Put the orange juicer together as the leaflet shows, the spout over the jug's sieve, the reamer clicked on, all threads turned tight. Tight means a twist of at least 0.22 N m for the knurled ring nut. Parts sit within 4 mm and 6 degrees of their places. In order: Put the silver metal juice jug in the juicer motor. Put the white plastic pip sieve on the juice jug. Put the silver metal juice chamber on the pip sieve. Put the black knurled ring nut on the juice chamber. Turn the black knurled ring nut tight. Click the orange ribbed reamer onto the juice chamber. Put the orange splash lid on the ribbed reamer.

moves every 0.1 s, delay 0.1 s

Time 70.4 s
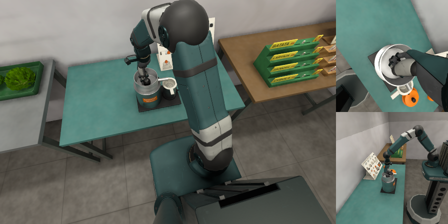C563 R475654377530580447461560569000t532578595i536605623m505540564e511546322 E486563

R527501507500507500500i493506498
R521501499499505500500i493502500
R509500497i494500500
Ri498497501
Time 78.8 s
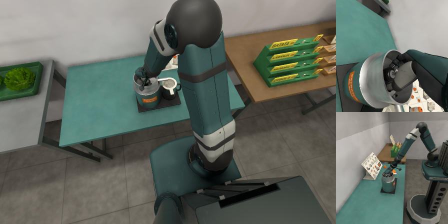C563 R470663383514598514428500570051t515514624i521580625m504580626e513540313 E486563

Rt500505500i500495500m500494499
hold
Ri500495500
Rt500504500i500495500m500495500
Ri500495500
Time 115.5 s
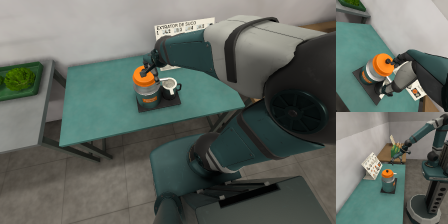C563 R484623360500600500452500588076t515501624i521592625m504592626e538527270 E486563

hold
hold
hold
hold
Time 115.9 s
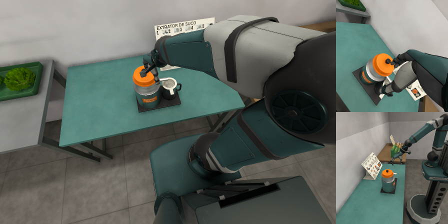C563 R484623360500600500452500588076t515501624i521592625m504592626e538527270 E486563

done
